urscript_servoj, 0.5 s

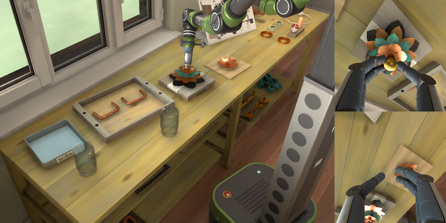R joints 4 27 59 33 -61 122, 677 -208 171, 0 0 -100, -72 -69 0, 23, tips 0 -20 145, 12 19 147, -12 19 147. L joints -17 33 42 -20 -109 -30, 571 111 132, 1 0 -100, -69 72 -1, 22, tips 0 22 145, 12 -17 146, -12 -16 146. Torso joints 793. Base. Camera -538 1101 1059, 60 -47 -64, -61 -79 1
servoj([0.0649, 0.4743, 1.0230, 0.5772, -1.0560, 2.1378]) # right
rq_move(209) # right
set_thumb([0.000, -0.020, 0.145]) # right
set_index([0.012, 0.019, 0.147]) # right
set_middle([-0.012, 0.019, 0.147]) # right
servoj([-0.2905, 0.5797, 0.7304, -0.3434, -1.9089, -0.5246]) # left
rq_move(211) # left
set_thumb([0.000, 0.022, 0.145]) # left
set_index([0.012, -0.017, 0.146]) # left
set_middle([-0.012, -0.016, 0.146]) # left
set_torso([0.793])
set_base([0.000, 0.000, 0.0000])

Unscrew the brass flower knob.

servoj([0.0645, 0.4721, 1.0280, 0.5760, -1.0579, 2.1398]) # right
rq_move(210) # right
set_thumb([0.000, -0.020, 0.146]) # right
servoj([-0.1349, 0.5590, 0.7680, 0.4062, -1.8878, 0.6442]) # left
rq_move(240) # left
set_thumb([0.000, 0.018, 0.143]) # left
set_index([0.012, -0.013, 0.145]) # left
set_middle([-0.012, -0.012, 0.145]) # left
set_base([0.000, 0.000, 0.0004])
